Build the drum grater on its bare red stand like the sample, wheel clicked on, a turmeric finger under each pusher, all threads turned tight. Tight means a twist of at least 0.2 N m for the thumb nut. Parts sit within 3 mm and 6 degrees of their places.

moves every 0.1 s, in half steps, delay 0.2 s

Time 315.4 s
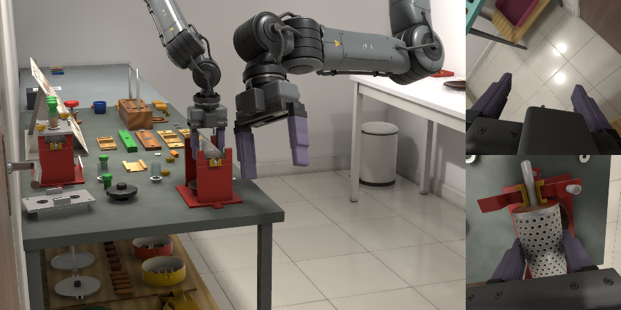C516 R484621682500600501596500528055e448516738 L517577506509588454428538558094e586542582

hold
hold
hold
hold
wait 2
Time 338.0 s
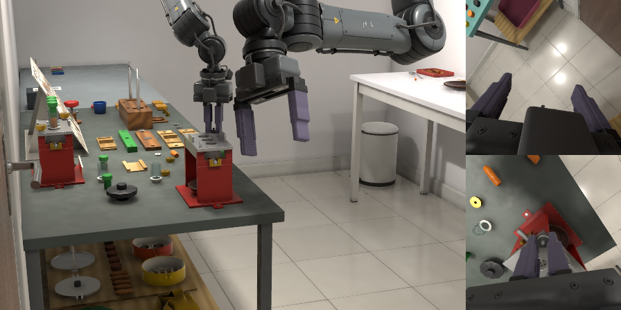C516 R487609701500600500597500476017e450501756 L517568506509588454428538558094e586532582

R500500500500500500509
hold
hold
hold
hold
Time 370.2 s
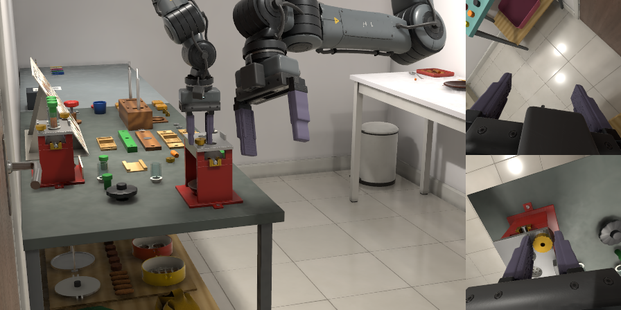C516 R480606663500600500405500470034e442491708 L517568506509588454428538558094e586532582

R500500500500400500500e500498498
R498500500500438500500
R500500500500478500500
hold
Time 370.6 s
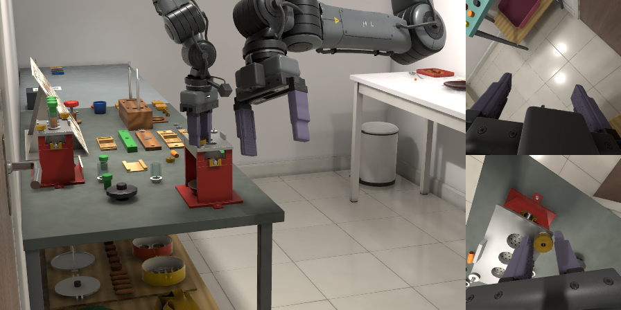C516 R480607663500600500451500413034e442489707 L517568506509588454428538558094e586532582

R500500500500500500466
hold
hold
hold
hold
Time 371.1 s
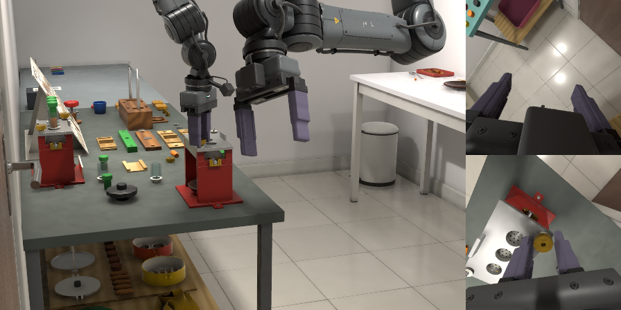C516 R480606663500600500455500411034e442489707 L517568506509588454428538558094e586532582

hold
hold
hold
R500500500500546500500
R502500500500590500500
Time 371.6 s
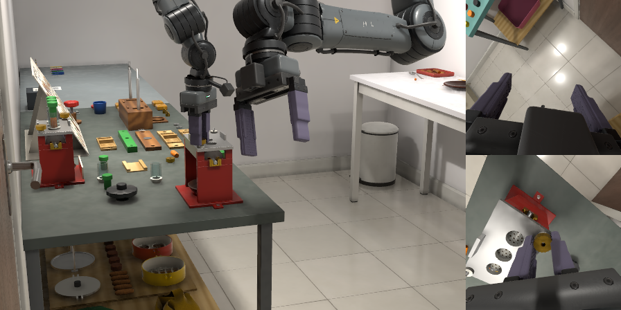C516 R480606663500600500455500411026e442489707 L517568506509588454428538558094e586532582

R500500500500606498500
R500500500500608498500
R500500500500610500500
R500500498500608500500
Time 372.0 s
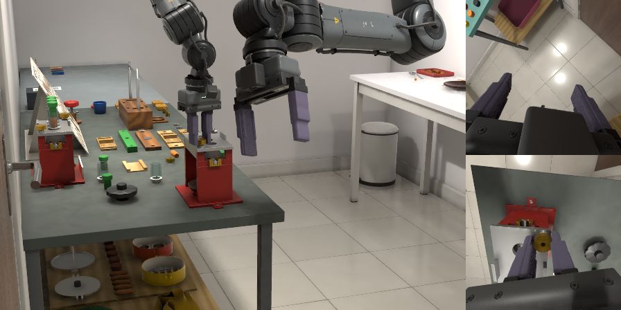C516 R480607664500600500410500456026e442494712 L517568506509588454428538558094e586532582

R500500498500608500500
R498500498500608500500
R498500498500608500500
R498500498500608500500
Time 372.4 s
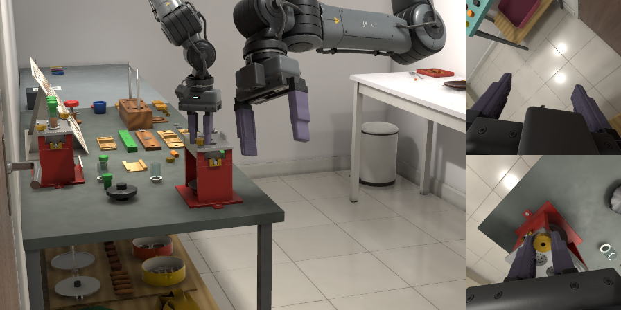C516 R480607664500600500406500535026e445501718 L517568506509588454428538558094e586532582

R498500498500608500500
R496500500500608500500
R496500500500608500500e513520518
R496500500500608500500
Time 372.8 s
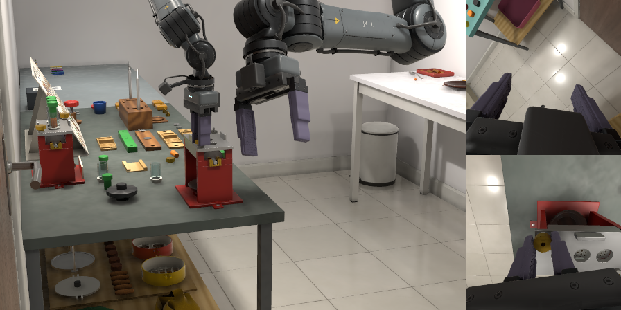C516 R481607663500600500462500592026e448507723 L517568506509588454428538558094e586532582

R496500500500610500500
R496500500500610500500
R496500502500608500500
R496500502500608500500
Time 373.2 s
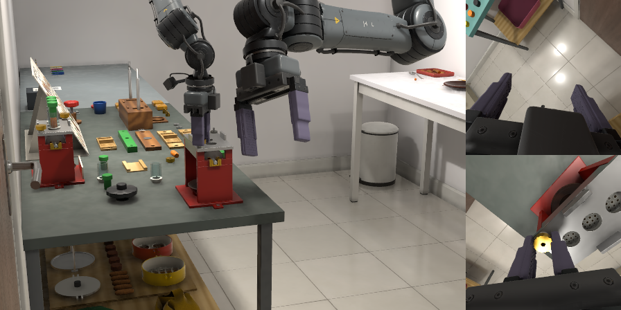C516 R481607663500600500542500591026e452513727 L517568506509588454428538558094e586532582

R496500502500608500500
R496500504500608500500e516516511
R496500504500606500500e502502504
R498500504502608500500
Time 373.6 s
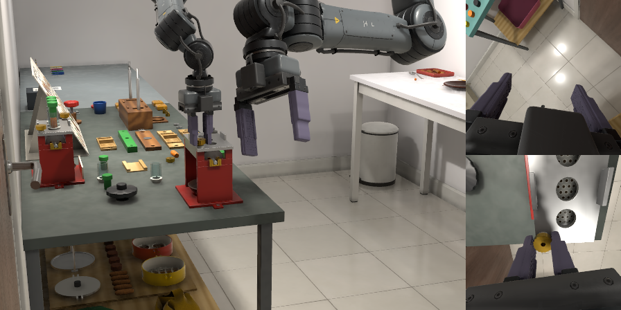C516 R480607663500600500595500531026e457518730 L517567506509588454428538558094e586532582

R498500504502608500500e500500500
R498500504500608500500
R498500504500608500500e510512508
R500500504500600500510
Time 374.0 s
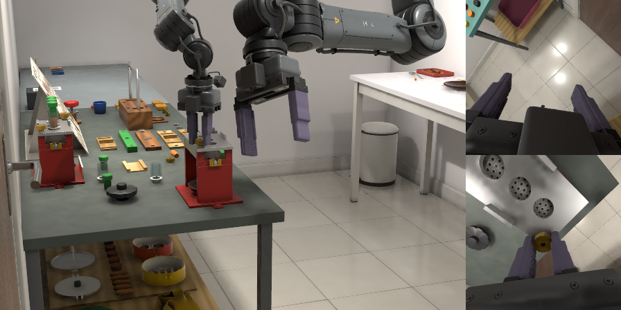C516 R480607663500600500588500452026e458519731 L517567506509588454428538558094e586532582

R500500504500562500508
hold
R500500502500502500500
R502500498500492498500
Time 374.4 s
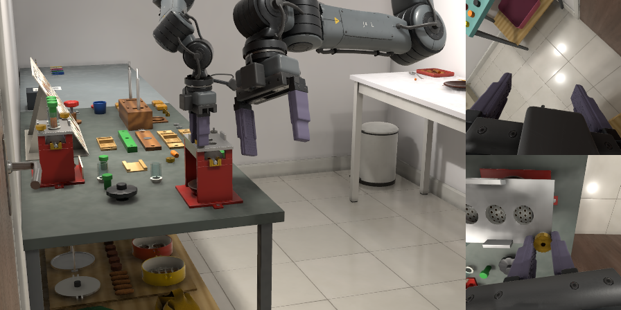C516 R480607663500600500547500412033e461522733 L517567506509588454428538558094e586533582

R502500498500454498500
R502500500500414500500
R500498500500396500500
R500500500500392500500e476474485
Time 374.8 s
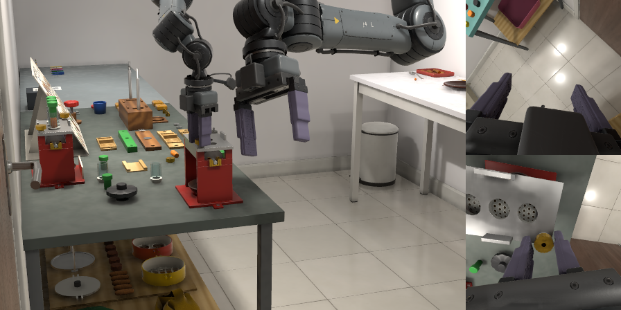C516 R480607663500600500566500425034e460521732 L517568506509588454428538558094e586533582

R502500500500392500500
R502500500500392500500
R502500500500392500500
R500500500500392500500
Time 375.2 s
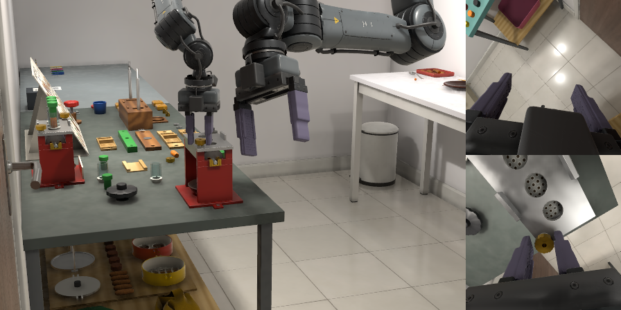C516 R480607663500600500600500496034e455516730 L517568506509588454428538558094e586533582

R500500500500392500500e479472483
R500500500500392500500
R500498500500392500500
R500498502500392500500
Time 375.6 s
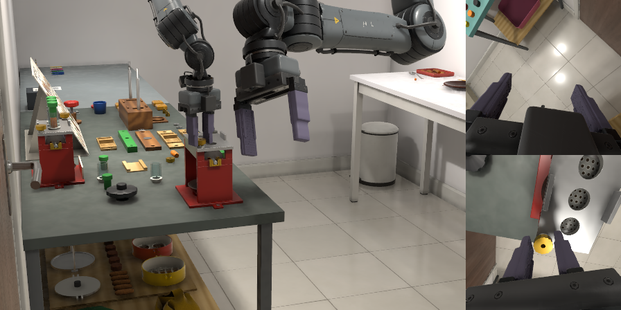C516 R480607663500600500571500571034e451511726 L517567506509588454428538558094e586532582

R500500500500392500500
R500500500500392500500e483470477
R500500500500392500500
R500500500500392500500
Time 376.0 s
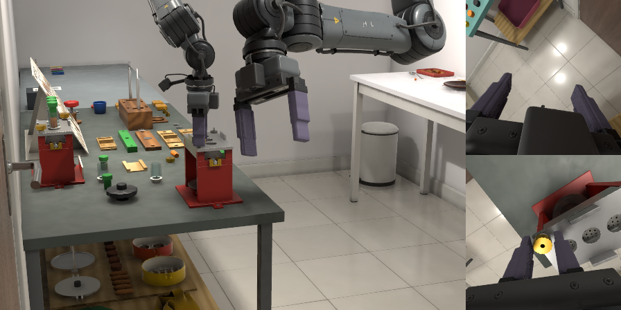C516 R480607663500600500487500599034e447504721 L517568506509588454428538558094e586532582

R500500500500392498500
R500500500500392498500
R498500500500392500500e487466468
R500500500500392500500
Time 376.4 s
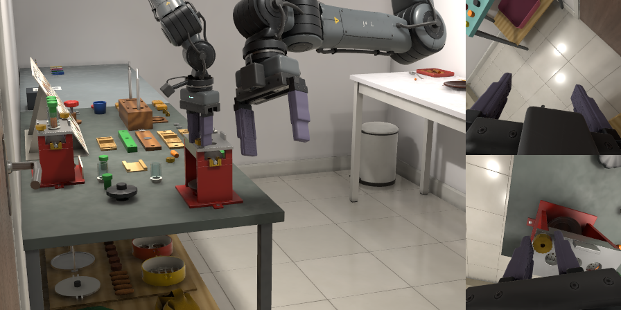C516 R480607663500600500425500566034e444500717 L517568506509588454428538558094e586532582

R500498500500392500500
R500498500500392500500
R498500500500392500500e497478478
R500500500500392500500e498488490
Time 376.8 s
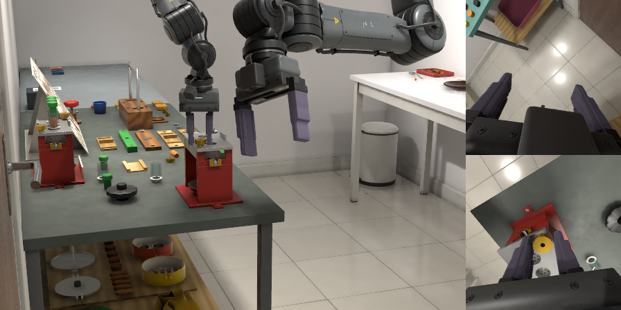C516 R480607663500600500401500490034e442493710 L517568506509588454428538558094e586533582

R500500500500392500500e500498498
R500500500500400500500e500498498
R500500500500438500500
R500500500500478500500
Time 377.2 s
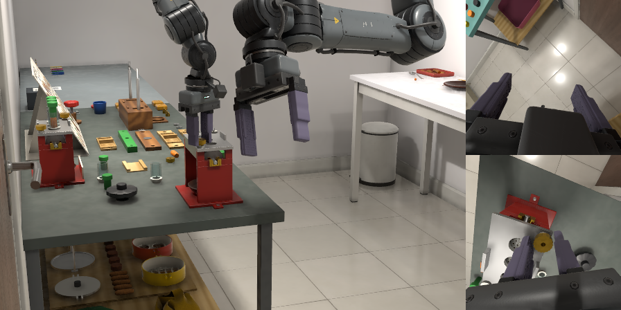C516 R480607663500600500446500416034e442489707 L517568506509588454428538558094e586532582

hold
R500500500500500498466
hold
hold
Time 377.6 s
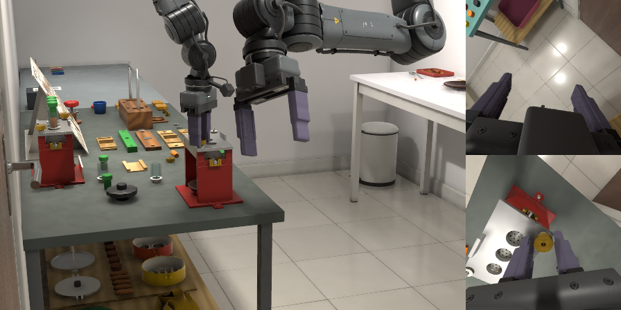C516 R480607663500600500455500411034e442489706 L517568506509588454428538558094e586532582

hold
hold
hold
hold
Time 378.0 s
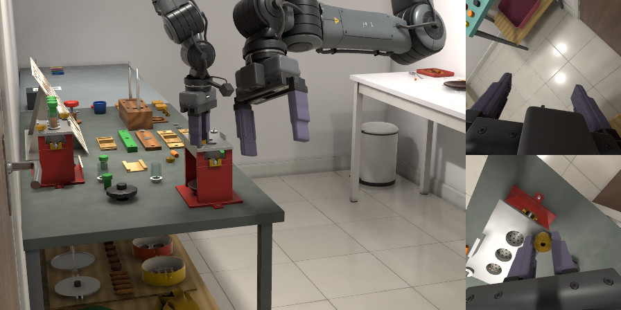C516 R480607663500600500455500411026e442489707 L517568506509588454428538558094e586532582

hold
R500500500500546500500
R502500500500592500500
R500500500500606500500
R500500500500606500500
R500500500500608500500
